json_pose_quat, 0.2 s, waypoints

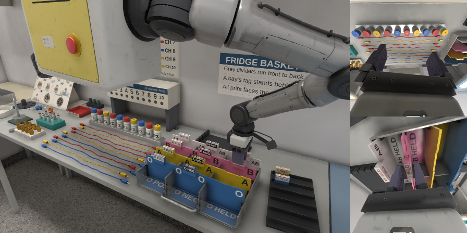R 324 -288 133, 0 0 -100, -100 -9 0, 27. L 393 369 310, 6 -6 -100, -6 -100 5, 94. Base. Camera -354 -528 609, 72 56 -41, 61 -79 -1
{"right": {"position": [0.324, -0.288, 0.133], "rotation": [0.000, 0.738, -0.675, -0.001], "gripper": 0.027}, "left": {"position": [0.393, 0.369, 0.310], "rotation": [0.028, 0.999, -0.030, 0.029], "gripper": 0.094}, "base": [0.000, 0.000, 0.000]}

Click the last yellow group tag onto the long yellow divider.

{"right": {"position": [0.389, -0.337, 0.149], "rotation": [-0.001, 0.739, -0.673, 0.000]}, "base": [0.000, 0.000, 0.001]}
